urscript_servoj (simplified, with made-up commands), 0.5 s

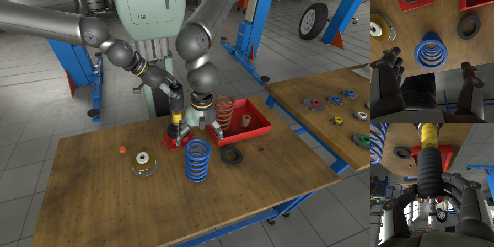R joints 95 47 -103 122 -39 11 -15, 444 -4 302, -3 68 -73, -100 -4 0, 50, tips 0 -37 145, 23 27 147, 0 31 147, -23 26 147. L joints 101 -2 -122 55 -69 28 43, 644 26 233, -1 0 -100, 29 96 0, 126, tips 0 73 145, 23 -71 147, 0 -71 147, -23 -71 146. Torso joints 770. Base. Camera 990 -126 686, -67 20 -72, 30 95 -2
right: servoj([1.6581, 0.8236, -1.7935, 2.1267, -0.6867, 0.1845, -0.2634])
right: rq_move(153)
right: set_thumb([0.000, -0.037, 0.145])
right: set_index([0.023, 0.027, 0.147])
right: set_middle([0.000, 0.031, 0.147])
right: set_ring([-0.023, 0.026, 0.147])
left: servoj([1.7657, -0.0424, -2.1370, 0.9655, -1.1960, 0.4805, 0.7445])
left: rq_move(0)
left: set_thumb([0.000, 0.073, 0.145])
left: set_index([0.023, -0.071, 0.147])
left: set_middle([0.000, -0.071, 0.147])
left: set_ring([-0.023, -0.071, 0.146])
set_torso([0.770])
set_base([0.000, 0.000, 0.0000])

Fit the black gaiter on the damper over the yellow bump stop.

right: servoj([1.6379, 0.8190, -1.8235, 2.1151, -0.6584, 0.1627, -0.2933])
right: rq_move(183)
right: set_thumb([0.000, -0.026, 0.143])
right: set_index([0.023, 0.021, 0.146])
right: set_middle([0.000, 0.023, 0.145])
right: set_ring([-0.023, 0.023, 0.146])
left: servoj([1.7655, -0.0430, -2.1373, 0.9645, -1.1964, 0.4814, 0.7441])
left: set_thumb([0.000, 0.073, 0.144])
left: set_middle([0.000, -0.071, 0.146])
set_base([0.000, 0.000, 0.0001])
